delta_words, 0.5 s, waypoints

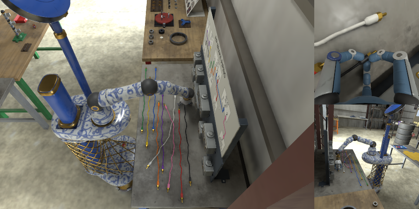R 169 1301 977, -2 91 42, 85 -21 49, 12, tips 0 -15 132, 12 7 127, -11 7 132. Base. Camera 1305, -2 81 59, 100 3 0

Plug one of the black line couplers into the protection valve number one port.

R up 8 away 1 tipaway 20 tipleft 1 close 12t500506496i498499501m509493493 B500500500
